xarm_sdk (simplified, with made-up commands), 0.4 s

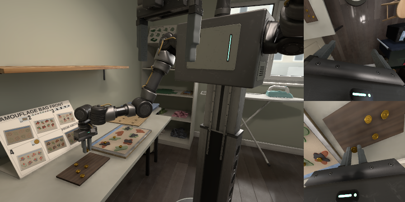R 481 -470 64, 0 -1 -100, 98 20 0, 19. L 551 99 540, 0 0 -100, 0 100 0, 110. Base. Camera 803 311 524, -70 -67 -23, -70 72 2
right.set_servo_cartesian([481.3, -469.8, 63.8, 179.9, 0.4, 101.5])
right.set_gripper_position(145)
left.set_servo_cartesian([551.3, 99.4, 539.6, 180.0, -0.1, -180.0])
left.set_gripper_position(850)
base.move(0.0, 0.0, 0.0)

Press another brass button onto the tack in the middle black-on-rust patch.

right.set_servo_cartesian([375.8, -462.2, 65.3, 180.0, 0.2, 101.5])
right.set_gripper_position(0)
left.set_servo_cartesian([550.5, 99.3, 540.0, 180.0, 0.0, -180.0])
